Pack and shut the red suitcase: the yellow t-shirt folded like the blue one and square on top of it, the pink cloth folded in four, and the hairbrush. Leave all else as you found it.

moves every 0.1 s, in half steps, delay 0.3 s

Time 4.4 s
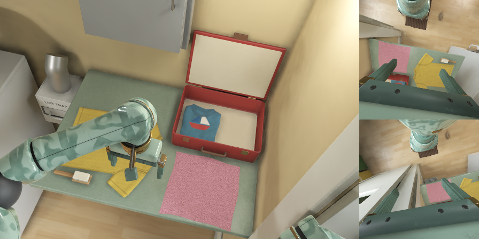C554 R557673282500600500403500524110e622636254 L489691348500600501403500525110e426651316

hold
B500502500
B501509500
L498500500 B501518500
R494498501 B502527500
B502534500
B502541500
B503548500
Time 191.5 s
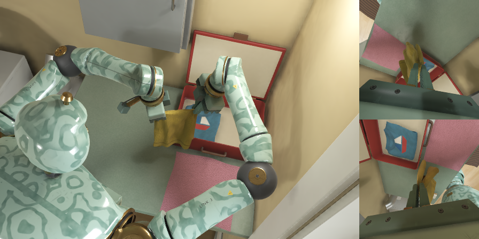C554 R529709410471595510524517404004e560672335 L502709403515597521476483596007e435679427

R504498501502502500500 L503498505502502500500
R509498504502504500500 L510498510502504500500
R517498507504506501500 L516500513502506500500
R520500512504508501500 L517500517504508501500
R524498512504510501500 L520498522506508501500
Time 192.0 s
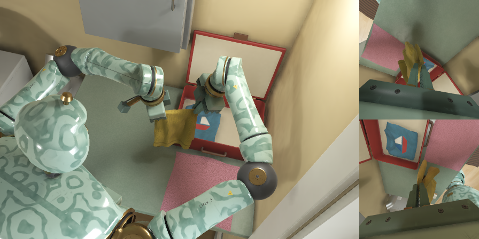C554 R529709410471595511523518404004e560672335 L502708404515596522477482596007e435679427

R526498515506510501500 L524498525506510501500e507498493
R527498517506512501500 L526500527506512501500e509504494
R529498519508512501500 L527498531506512501500e516516493
R531498522508514499500 L531500534506512501500
R532498524508514501500 L532500536508514499500
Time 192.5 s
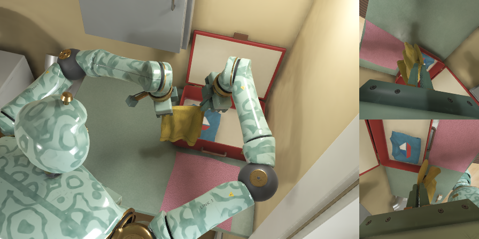C554 R536709414471594517516522404004e561674334 L508709410516596524485478596007e438680425

R532498526508514501500 L531498540510514500500
R532498528508516501500 L529498542510514500500e516506489
R531498530510516502500 L529498544508516501500
R529498532510516500500 L528498546510516502500
R526500535510516500500 L528500548510514500500
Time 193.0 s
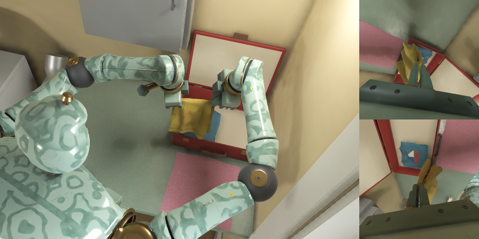C554 R544709420473592526503528404004e561675335 L517709420517594528497472596007e443685422

R524500537513514498500 L526500547513512498500
R522500536513512498500 L522502549513512498500
R522502536513510496500 L522504547515510497500
R522506536513510496500 L522506547515508497500
R520506536513508496500 L520508546513508496500
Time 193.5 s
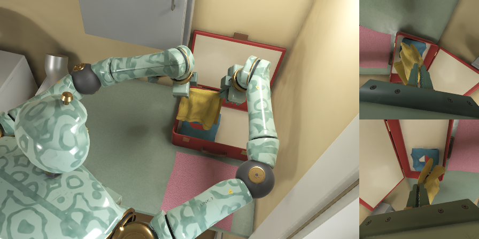C554 R552709429477589538491537408004e560677337 L524709432520592534509464593007e447688419

R518508536513508498500 L519506544513508496500
R514508533513508498500 L517506542513508496500
R513508531511508498500 L516506537511508498500
R511506528509508497500 L514506533509506497500
R510504526509506497500 L511506530509506497500
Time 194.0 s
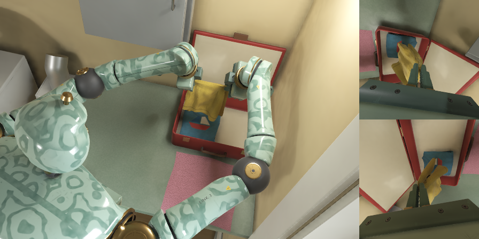C554 R557711439482585549484547413004e559681341 L530711444525587542515453587007e449691417

R506506521509504497500 L508506526509504497500
R505504517506504499500 L506504521506504499500
R506502513504504499500 L505502515504504499500
R503500509 L503500509
hold
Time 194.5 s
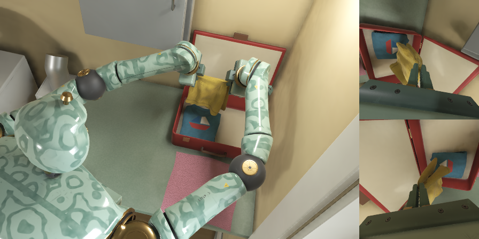C554 R560713446486582556481553418004e558684345 L533714453528584547519447583007e450692416

hold
hold
hold
R498498498 L498498500
hold
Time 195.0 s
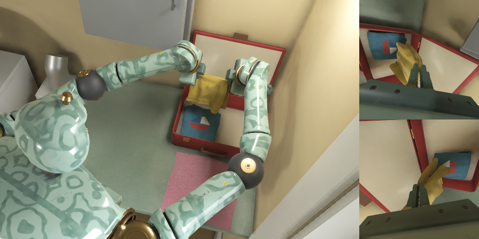C554 R561714448487581557480554418004e557684346 L534714454529583548520446582007e450692416

R498496498
hold
hold
hold
hold
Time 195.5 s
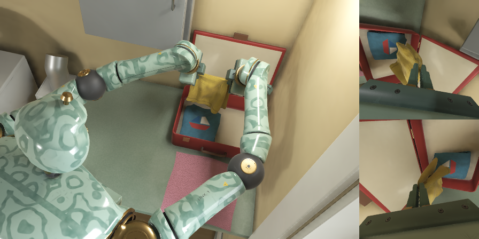C554 R561713448487581557480554418004e557684346 L533714454529583548520446582007e450692416

hold
hold
hold
hold
hold
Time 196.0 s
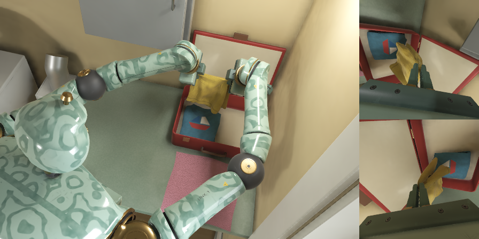C554 R561713448487581557480554418004e557684346 L533714454529583548520446582007e450692416

hold
hold
hold
hold
hold
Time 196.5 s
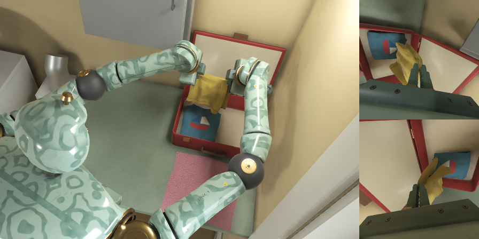C554 R561713448487581557480554418004e557684346 L533714454529583548520446582007e450692416

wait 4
R501500504502500500500 L499500504502500500500
R502502511504500499500 L500502510504500499500
R501506516506500499500 L501506516506498499500
R500510520508500499500 L500510520508498499500
R502512525511500498500 L502512523510498500500
R503514527511500498500 L503514527510500500500
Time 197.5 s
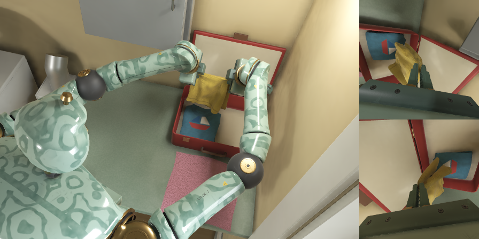C554 R561714449487580558480555419004e557684346 L534714455530582549520445581007e450692416

R503516529511500498500 L503516527510500500500
R503520529513498498500 L503520529512498500500
R503522529513498498500 L503522529512498500500
R503524527510500500500 L503526527510498500500
R504526525508500499500 L502526525508498499500
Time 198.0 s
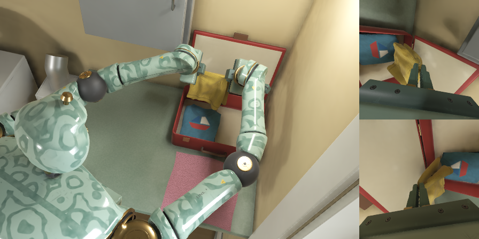C554 R562718456488576564481562424004e556689350 L535718462529578556519438576007e450694416

R502524523508500499500 L502526523508498499500
R503522519508500499500 L501524518506500499500
R503522515506500499500 L501522514506500499500
R500518512 L500518512
R499514508504498499500 L501514506
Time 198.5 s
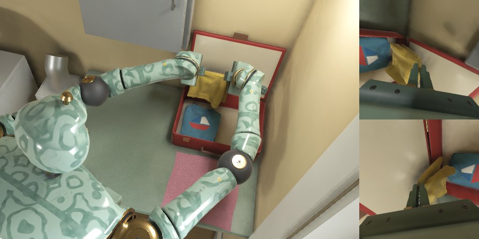C554 R563725463488570570483568429004e553695354 L536725470528573563517432571007e452697414

R500510500502500500500 L500508500
R499508494 L499506494
R498508489496500501500 L496508489498500500500
R496510487494500501500 L494512487496500501500
R495512485494500501500 L495514485494500501500
